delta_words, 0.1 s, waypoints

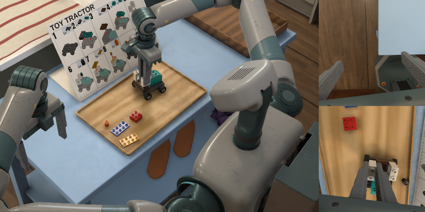R -13 1261 1274, 0 100 -1, -59 1 81, 15. L -281 1110 841, 0 100 0, 61 0 79, 128. Camera 1358, 2 74 67, 100 -3 0

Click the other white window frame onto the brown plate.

R down 5 tipaway 0 close 15 L right 0 tipaway 0
